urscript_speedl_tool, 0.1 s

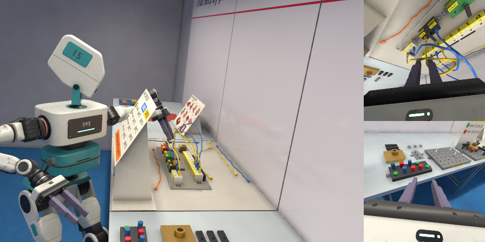R -281 634 987, 83 47 -31, -35 0 -94, 44. L 1 545 1692, 52 82 -25, 44 1 90, 21. Base. Camera 752, 3 25 97, 99 -11 0

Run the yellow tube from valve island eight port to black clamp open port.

speedl(in_tool([0.000, 0.000, 0.000, 0.00, 0.00, 0.00]), a=5) # right
rq_move(168) # right
speedl(in_tool([-0.102, 0.096, -0.143, -0.03, 0.02, -0.05]), a=5) # left
rq_move(214) # left
set_base([0.000, 0.000, 0.00])
